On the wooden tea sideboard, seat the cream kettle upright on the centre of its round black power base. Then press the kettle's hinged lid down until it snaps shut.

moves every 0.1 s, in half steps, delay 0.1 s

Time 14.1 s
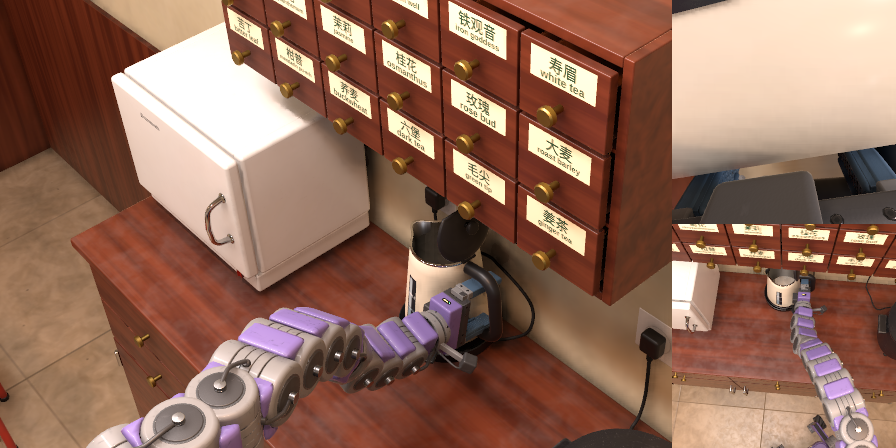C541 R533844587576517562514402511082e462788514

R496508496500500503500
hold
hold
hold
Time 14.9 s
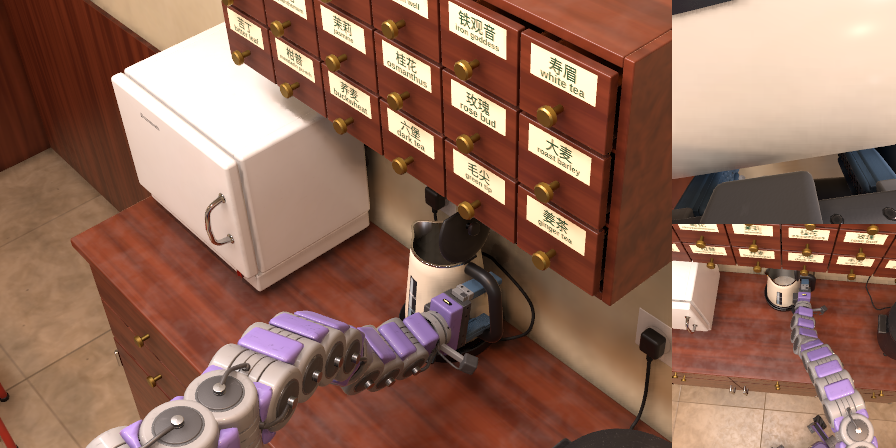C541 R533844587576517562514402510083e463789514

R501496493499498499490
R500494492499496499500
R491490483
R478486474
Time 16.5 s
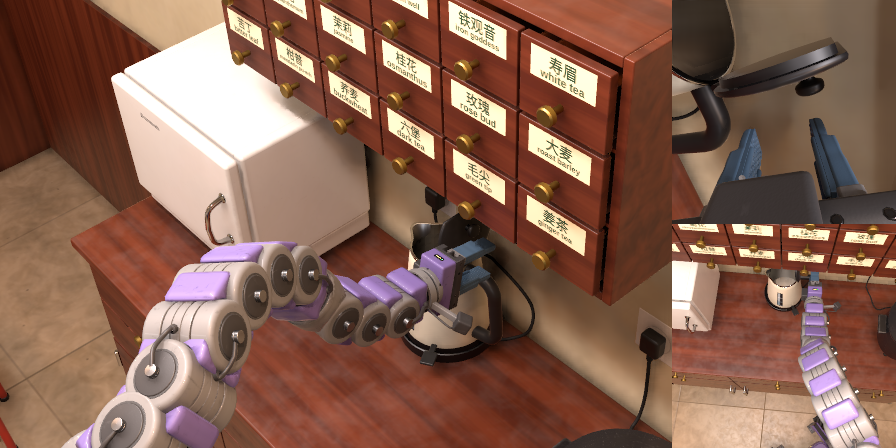C541 R530805575575521563516402514046e453747509

R523450525
R515468517
R506482505
hold
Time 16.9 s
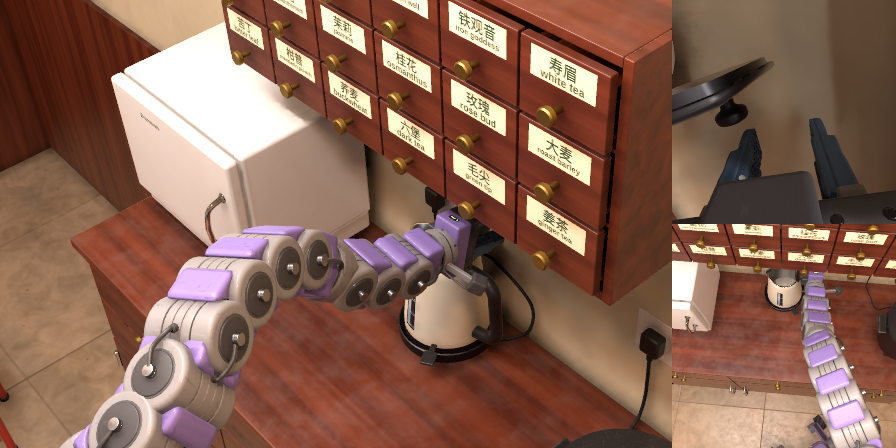C541 R536794581574522563517402514046e457741509

hold
hold
hold
hold
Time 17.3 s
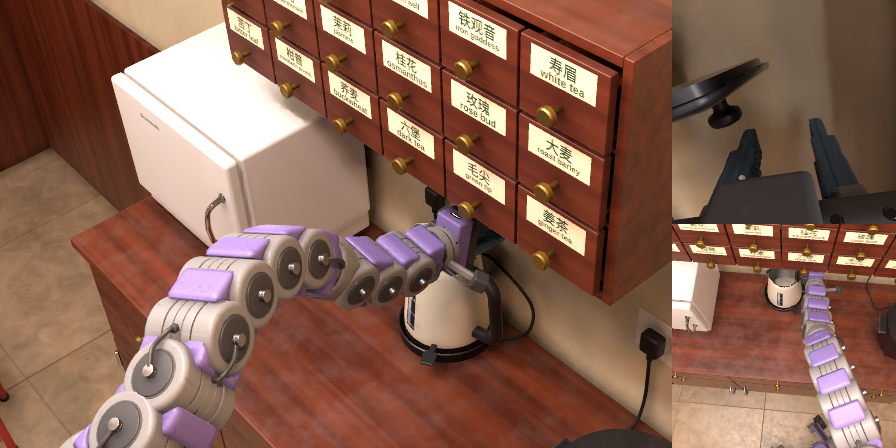C541 R536793581574522563517402514046e457740509

R494496497
R493496499
hold
hold
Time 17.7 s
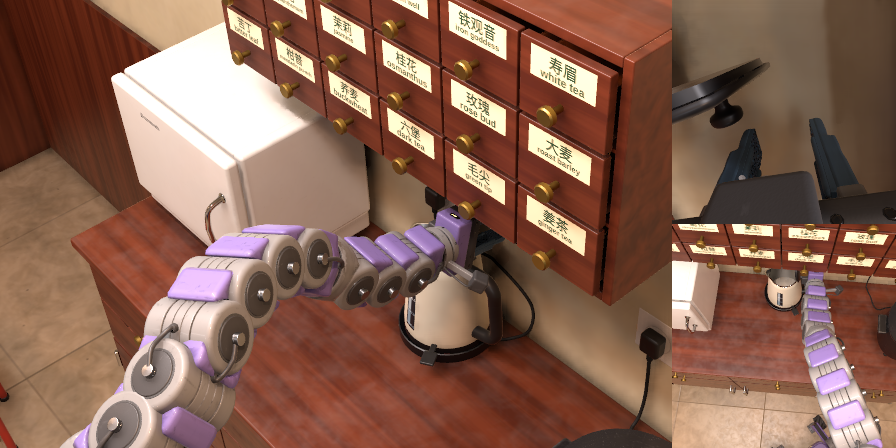C541 R535793581574522563517402514046e456740509

hold
R488506489
R478520479
R465538470
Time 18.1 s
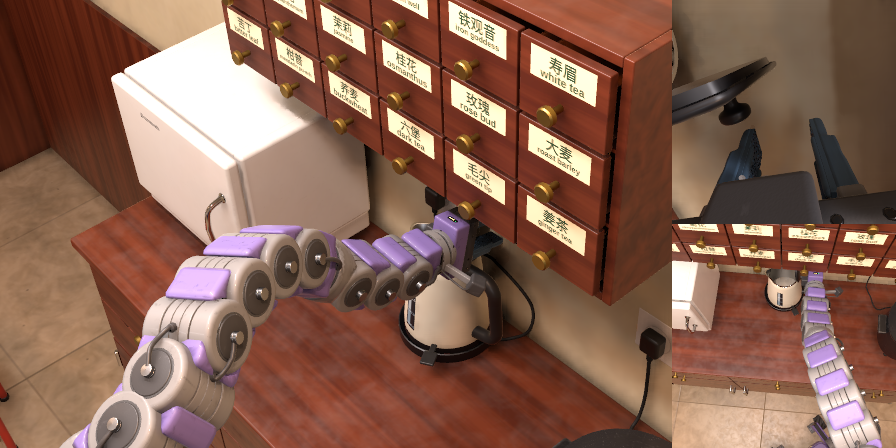C541 R534795580574522563517403515046e456741509

R456554465501500499500
R455574466501500499500
R461584477
R473594491
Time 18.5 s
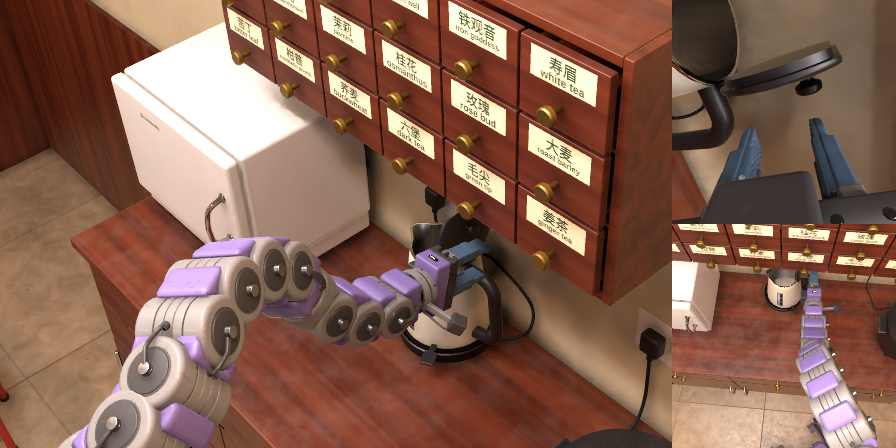C541 R525809573574521564516402514046e450747510

R480598501
R485596505
R487592507501500499500
R502572516503500497500e527586498
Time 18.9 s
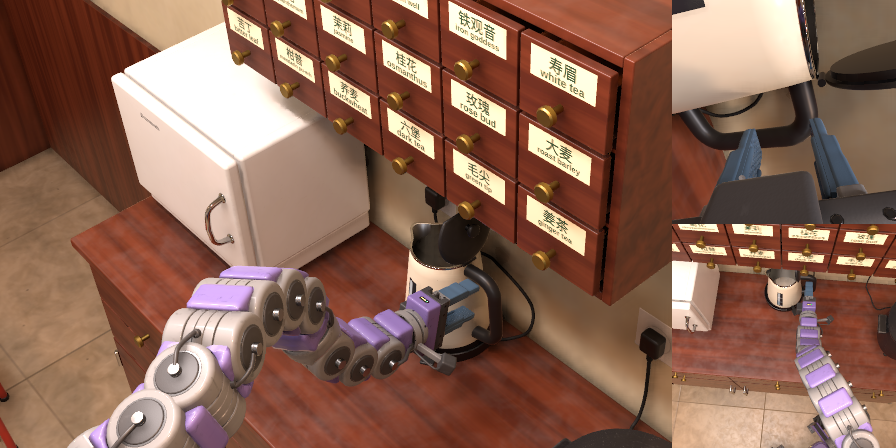C541 R522832573574522563516402514046e453765512

R518544522e534568490
R526522525503500497500
R529508527504498496500
R529498527
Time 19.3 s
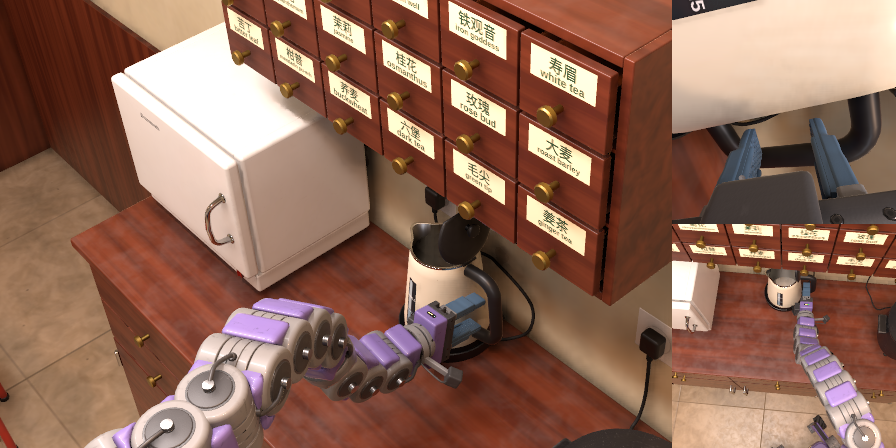C541 R526843579575519563514402512046e458781511

R528500523501498499540
R523498522501500499540
R520496516501500499540
R509492511500498500535
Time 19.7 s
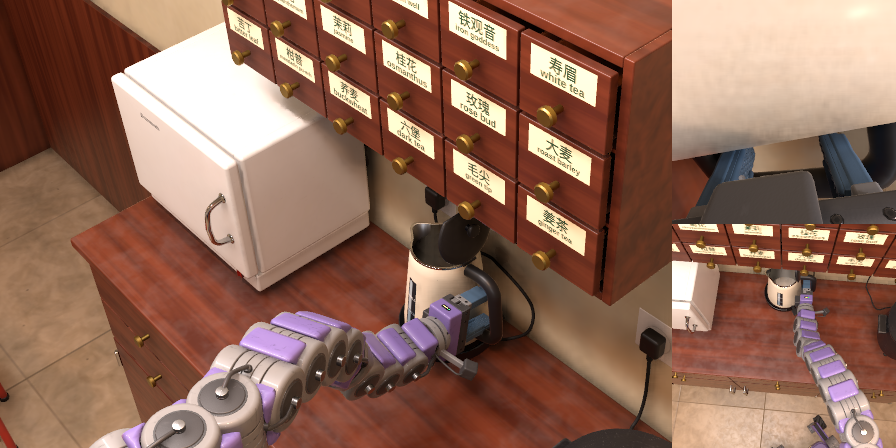C541 R532844584575517563513402511064e463787511

R502492504
R501490501
R501490501503500500500
hold
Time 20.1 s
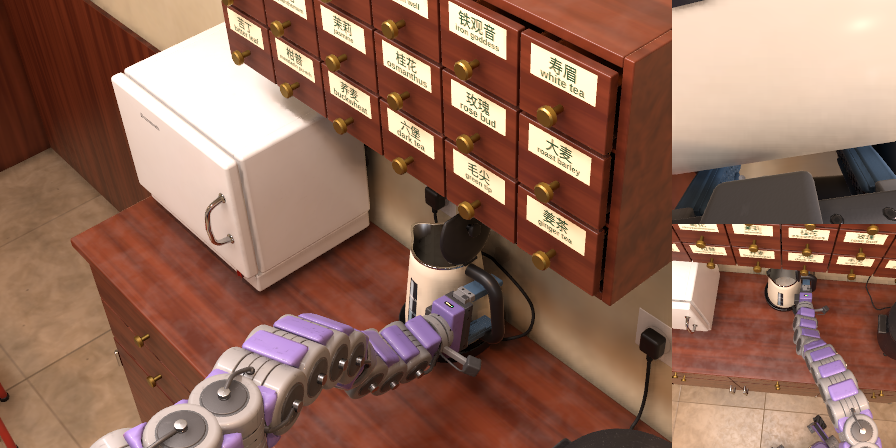C541 R533844586575518564513402512082e464789512

hold
hold
hold
hold
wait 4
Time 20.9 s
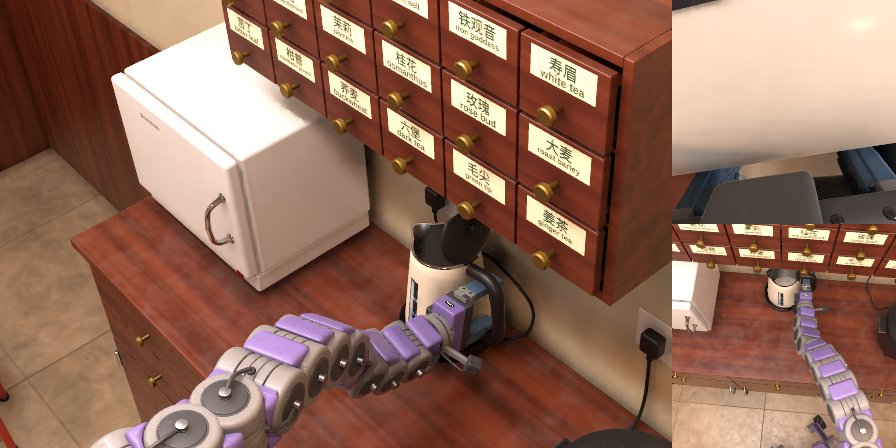C541 R533844586575518564513402512082e464789512

hold
hold
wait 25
R496486496506500503500
R494484497507500504500
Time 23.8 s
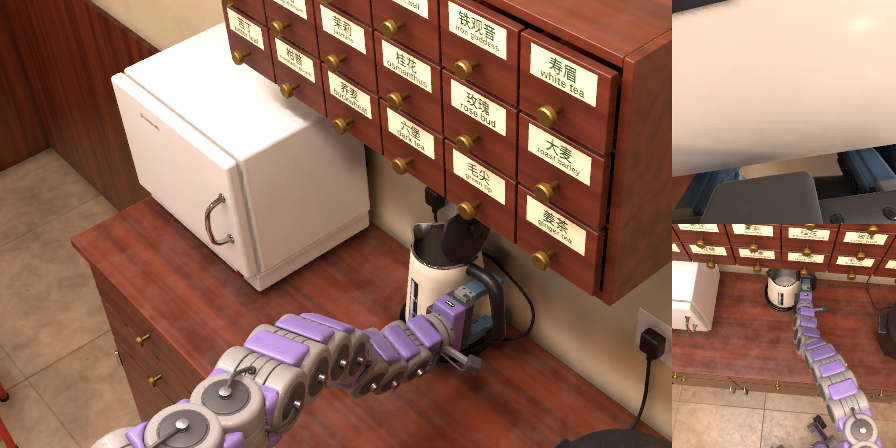C541 R533844586575518564513402512082e464789512

R494482503507500504500
R493484507
R495490506504500504500
R494498500503500503500
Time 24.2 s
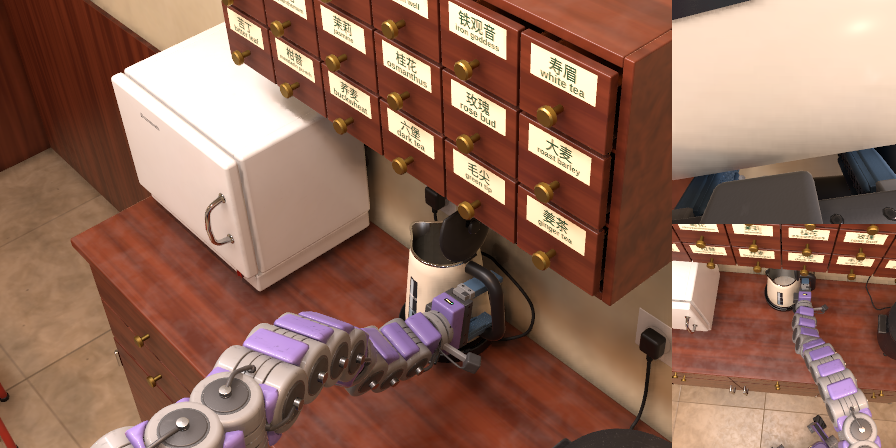C541 R533844588575517564513401511082e464788512

R496502496501500501500
R497506497499500499500
R496504499
hold
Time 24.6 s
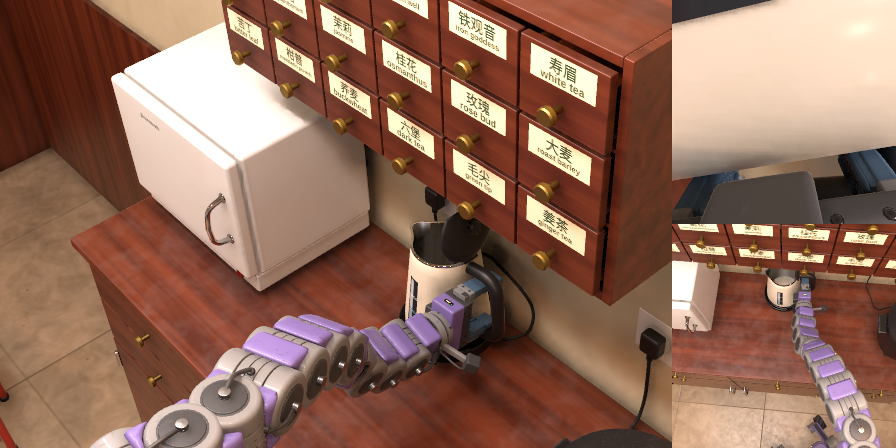C541 R533844588575517564513401511083e464790513

hold
hold
hold
hold
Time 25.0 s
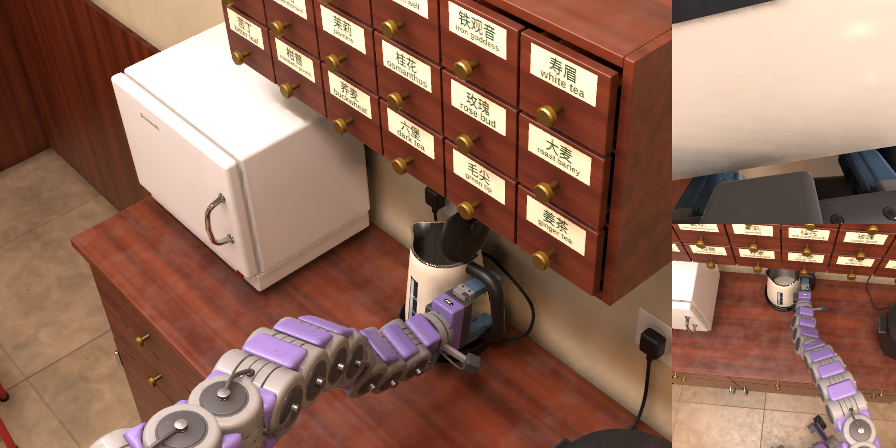C541 R533844588575517564513401511083e464790512

hold
hold
hold
hold
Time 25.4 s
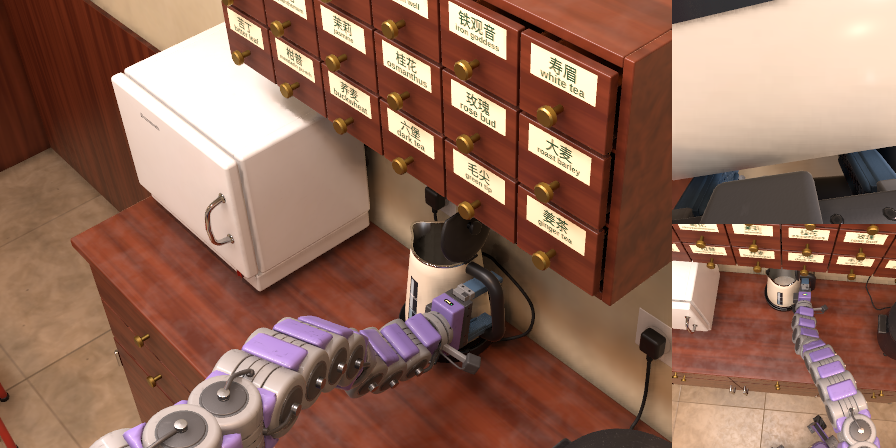C541 R533844588575517564513401511083e464791512

hold
hold
hold
hold
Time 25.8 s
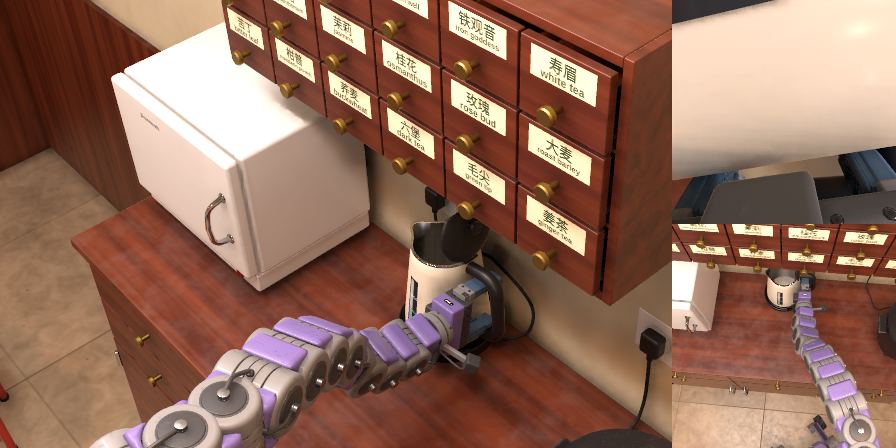C541 R533844588575517564513401511083e464791512

hold
hold
hold
hold
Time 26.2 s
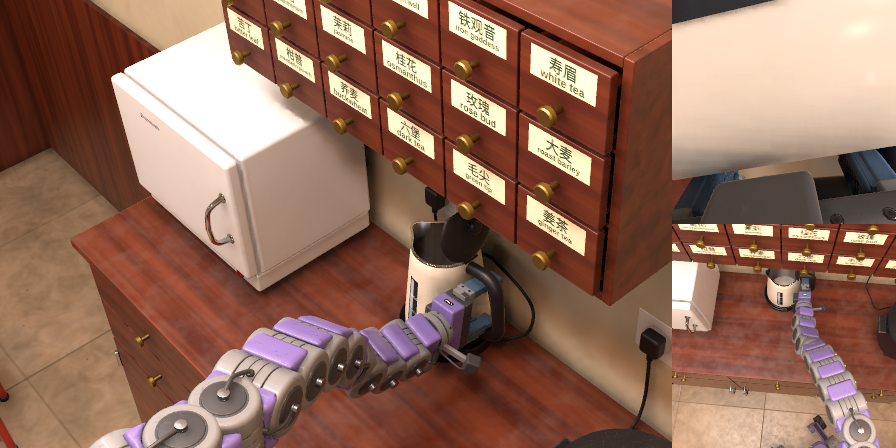C541 R533844588575517564513401511083e464791512

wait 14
R496504499497500500490
R496504499497500500490
R496500499499500499492
hold
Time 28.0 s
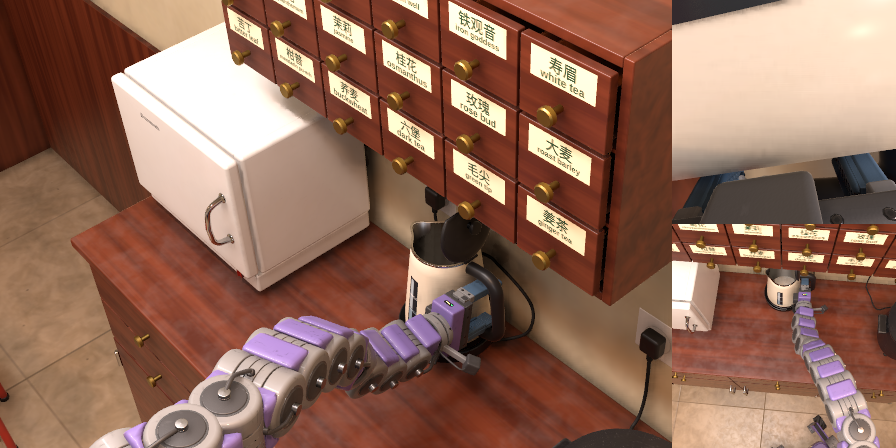C541 R533845588575517564513402512073e464791512

R497496497500500500473
R498492496500498500500
R500486492
R491486483500498500500
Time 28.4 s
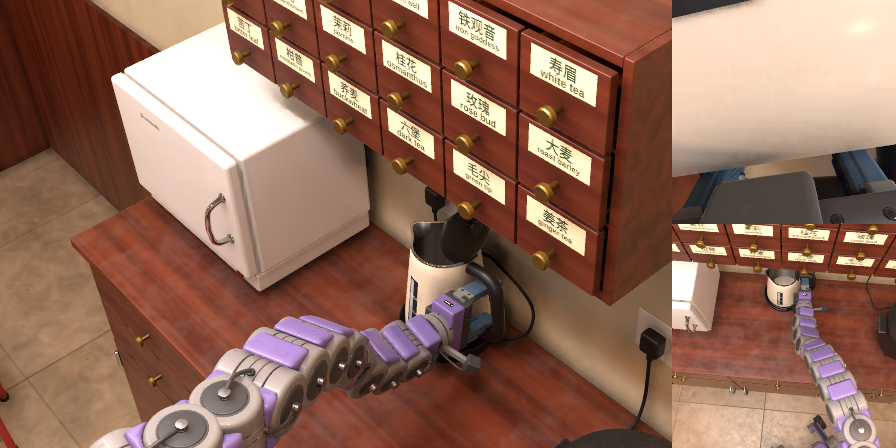C541 R533844587575517564513401512072e464790512

R478490477
R468490467
R461482463
R465466464501500501500
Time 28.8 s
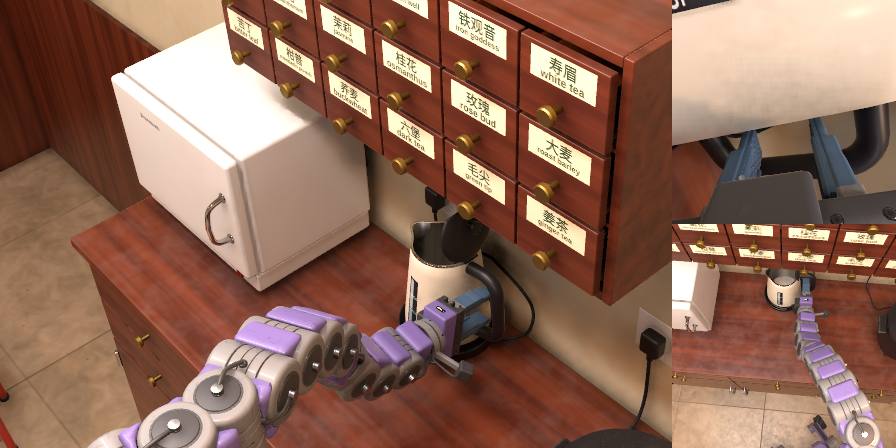C541 R528842581574517565513401512046e462785511

R474450467
R492424473499500501500
R504408481
R511396488499502501500
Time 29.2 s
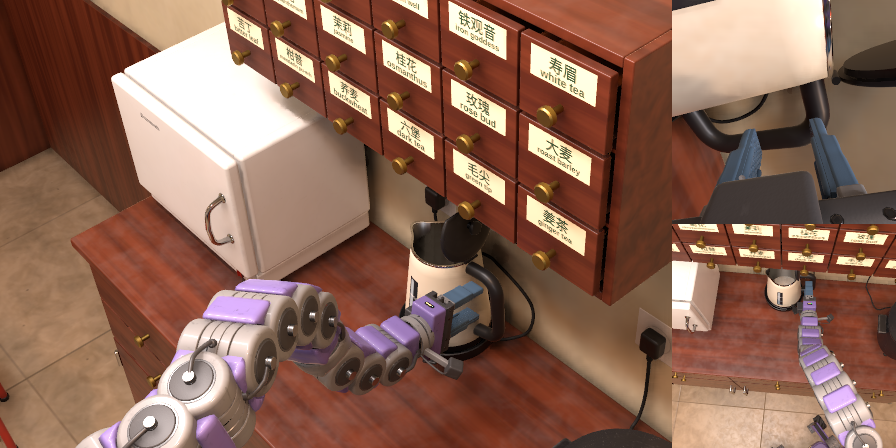C541 R524830575573519566514402512046e456770510

R515394492499502501500e484418491
R521398501497502503500
R527406512
R530416526499500501500
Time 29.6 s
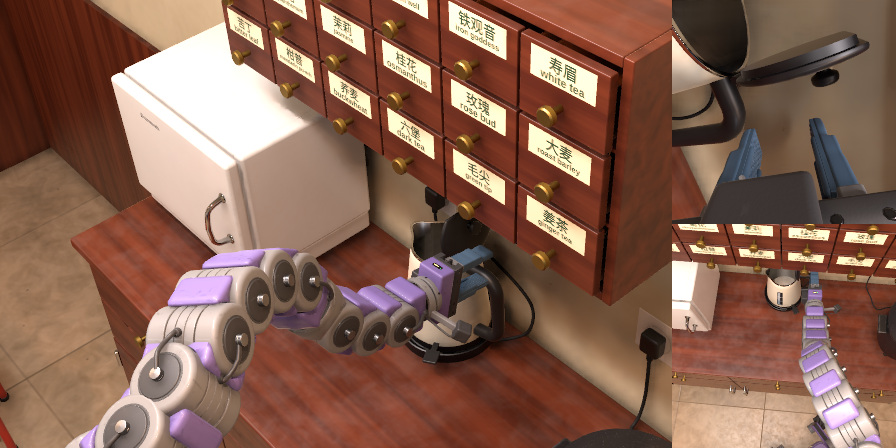C541 R528808574573521565516402514046e452752509

R529428530
R523446525499500501500
R516464518
R506480508
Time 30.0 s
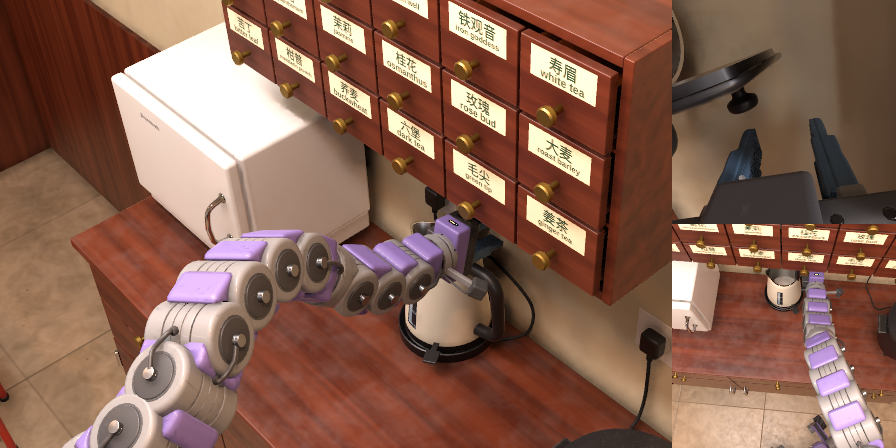C541 R535794580573522564517402514046e456742508

R500492500
hold
hold
R488498510500498500500
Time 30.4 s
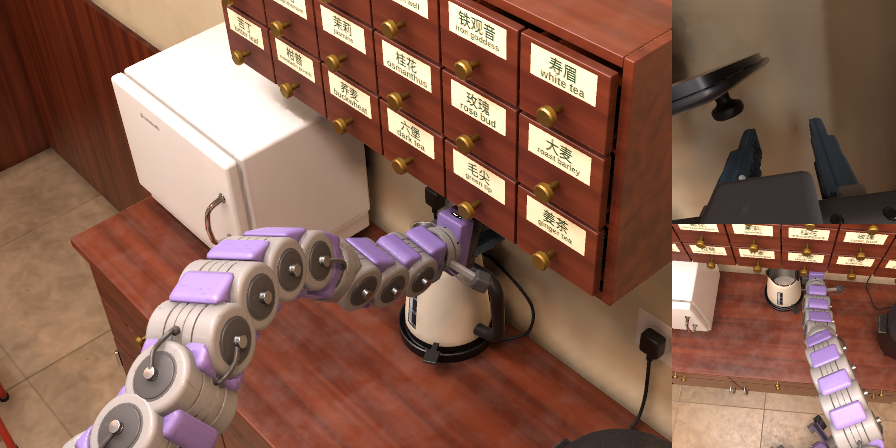C541 R536793581573522564517402514046e457741508

R478498523
R473498532500498500500
R469498536
R462500541
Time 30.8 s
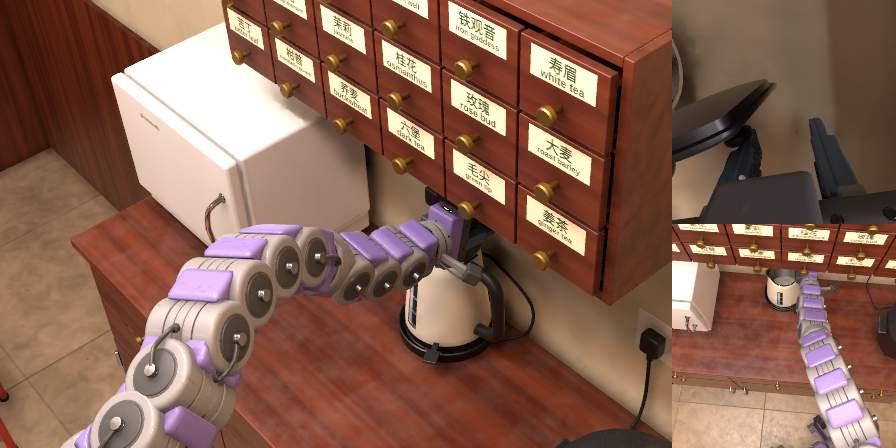C541 R532794587572522565517403515046e456741510

R456502547
R455512548
R456522547
R460530539
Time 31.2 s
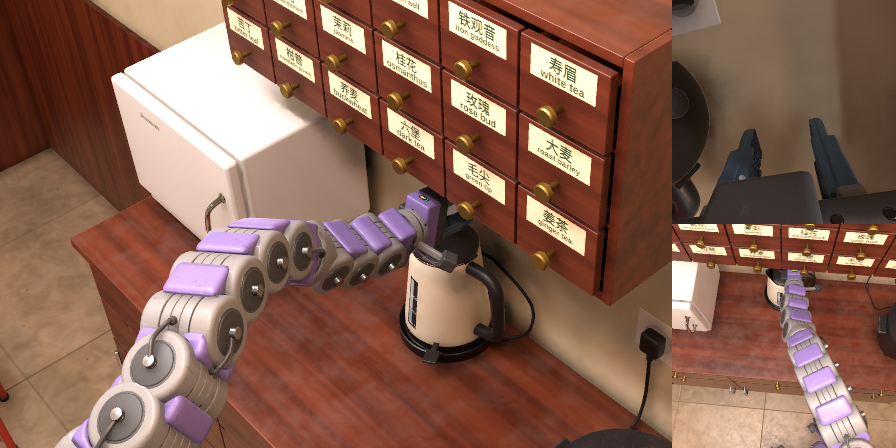C541 R523796598572522565517403515046e450744517

R468534531
R478526520
R485518513
R487514507
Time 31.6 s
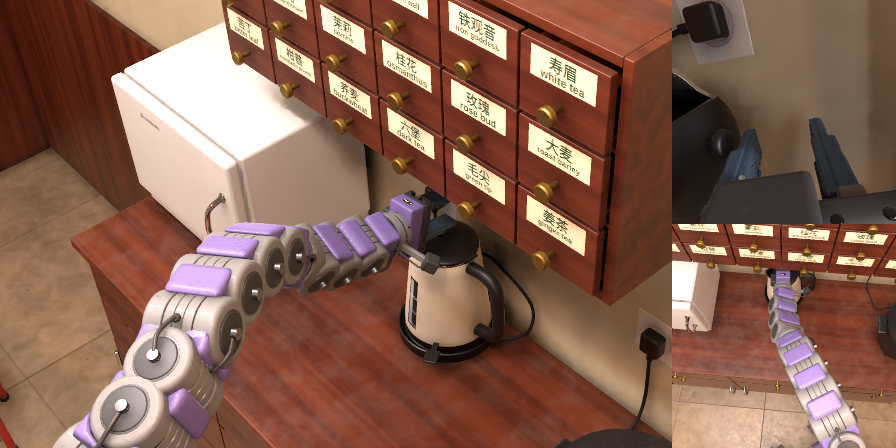C541 R517804604572523565517403515046e447751523

R492512503
hold
hold
R496502499
R496506499
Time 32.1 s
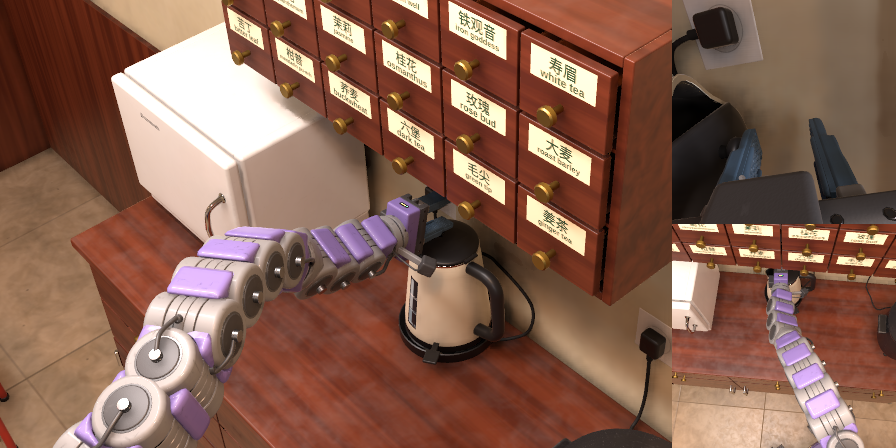C541 R516806605572522565516402515046e446754524

R496508499
R497512500
R497516500
R499498499500500500500
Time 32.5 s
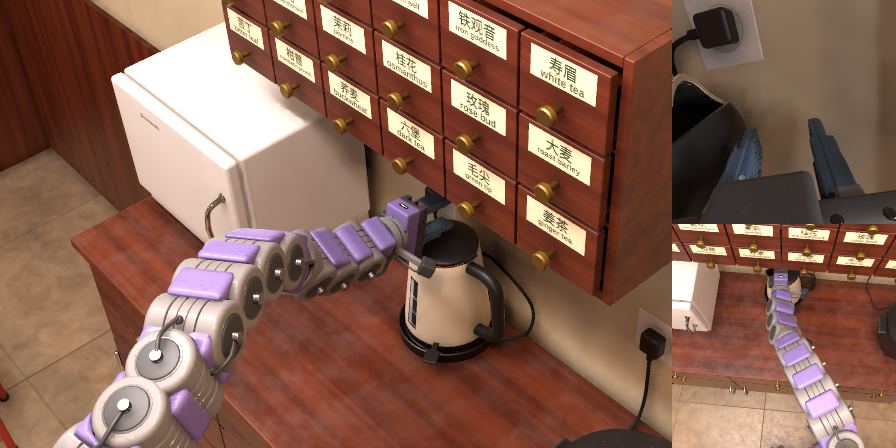C541 R516806605573521565516402514044e447755524

R499496499499500501500
hold
hold
hold
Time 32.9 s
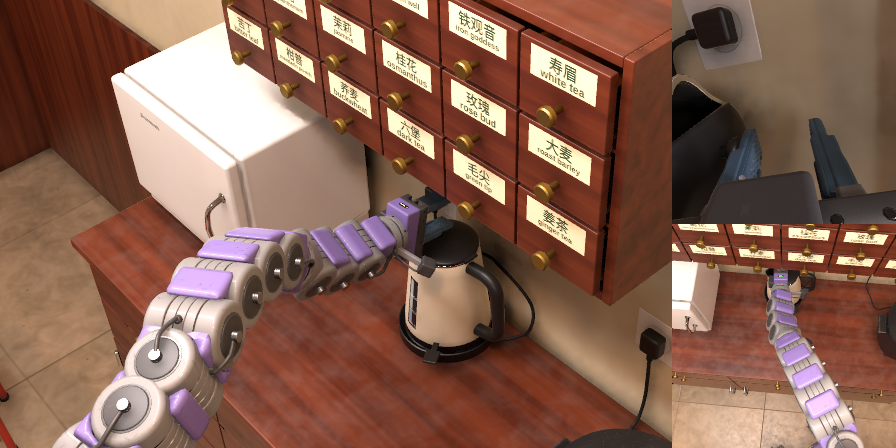C541 R516806605573521565516402514045e446755524

hold
R497488497497498500500
R494474495497498500508
R487458479
R475452463500500500516
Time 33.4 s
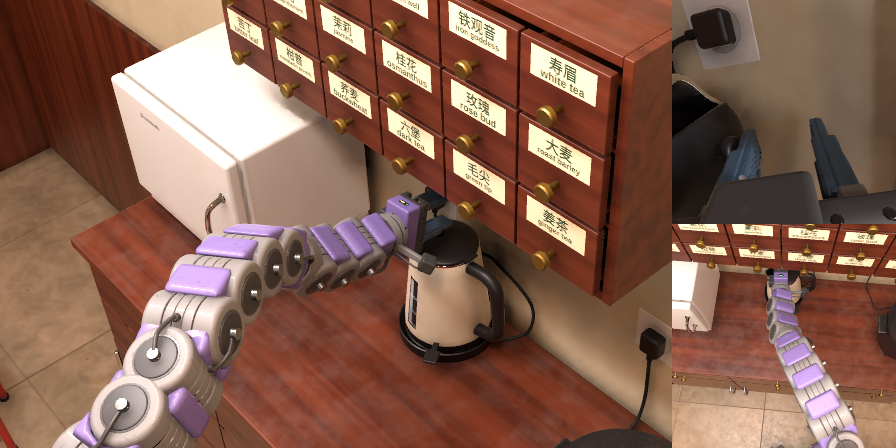C541 R516804605572522566516403515051e446752524

R463458443
R455472428499500501518
R451478424
R454478424499502501515
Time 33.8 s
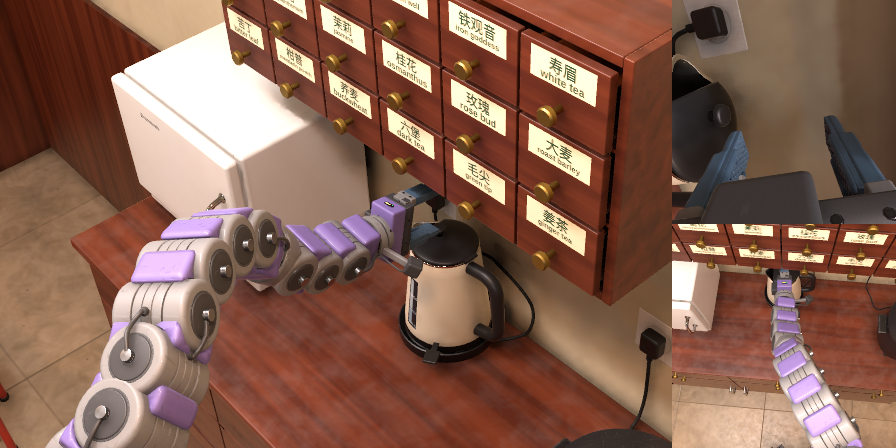C541 R509796593571522566516403516076e437739519

R458480431
R463482437499502501505
R473488456
R484488474
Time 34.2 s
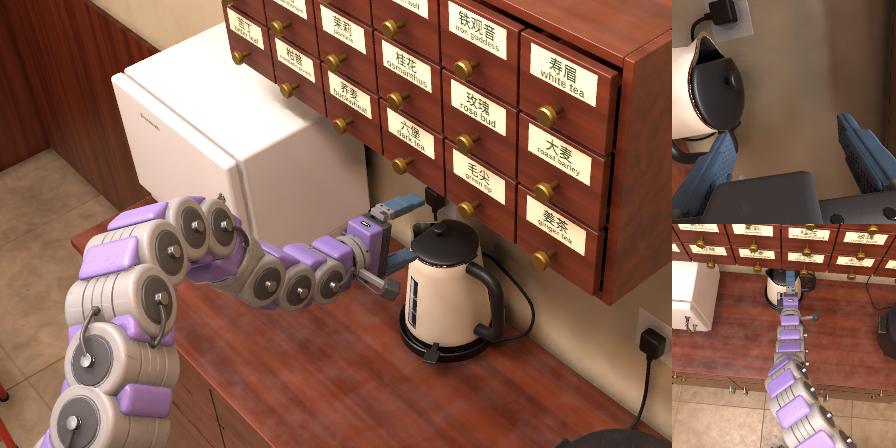C541 R499792578571524566517403516094e425731513

R493494487
hold
hold
R498498496
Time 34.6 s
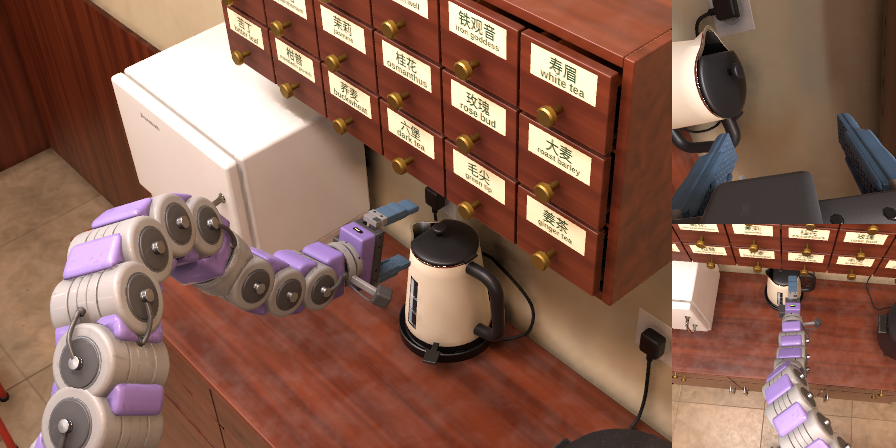C541 R498791574571524566517403516094e423729512

hold
hold
hold
hold
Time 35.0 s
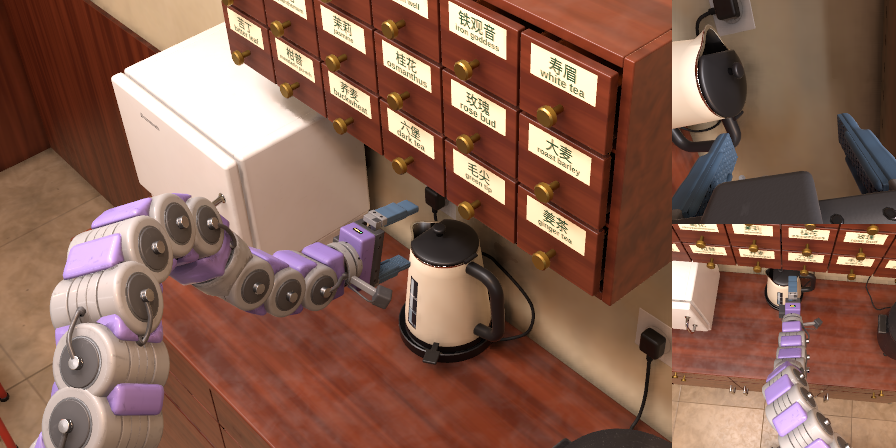C541 R497791574571524566517403516094e423729512

hold
hold
hold
hold
